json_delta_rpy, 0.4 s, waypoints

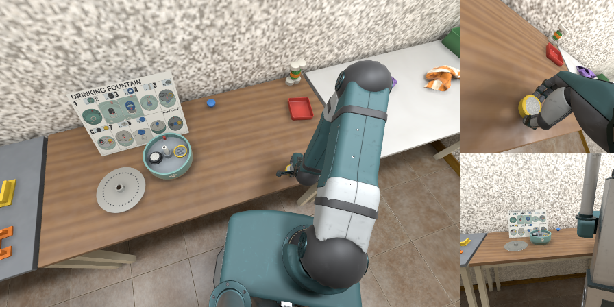R 439 -30 28, 0 0 -100, 99 -12 0, 42, tips 15 15 124, 22 74 125, 4 72 125. Base. Camera 4 182 923, 46 7 -88, 15 -99 0

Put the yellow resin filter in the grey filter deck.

{"arm": {"position": {"x": -0.1, "y": 43.0, "z": 58.8}, "rotation": {"roll": -0.1, "pitch": -0.1, "yaw": 6.7}, "grip": 0.29, "thumb": {"thumb_x": 1.3, "thumb_y": 18.1, "thumb_z": -3.0}, "index": {"index_x": -0.5, "index_y": -12.2, "index_z": -2.7}, "middle": {"middle_x": 0.2, "middle_y": -6.2, "middle_z": -1.7}}}
